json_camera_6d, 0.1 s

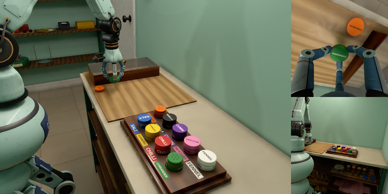R -152 -93 1063, 0 88 48, -23 -47 86, 43, tips 0 -30 146, 25 15 146, -25 15 145. Base. Camera 494, 0 -88 -47
{"arm": {"position": [-0.152, -0.093, 1.063], "rotation": [-0.974, 0.111, -0.197, -0.226, -0.466, 0.856], "gripper": 0.043, "thumb": [0.000, -0.030, 0.146], "index": [0.025, 0.015, 0.146], "middle": [-0.025, 0.015, 0.145]}, "base": [0.000, 0.000, 0.000]}

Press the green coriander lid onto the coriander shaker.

{"arm": {"position": [-0.133, -0.093, 1.015], "rotation": [-0.980, 0.099, -0.174, -0.201, -0.468, 0.860], "gripper": 0.028, "thumb": [0.000, -0.007, 0.136], "index": [-0.003, -0.002, 0.130], "middle": [0.002, -0.001, 0.130]}, "base": [0.000, 0.000, 0.000]}
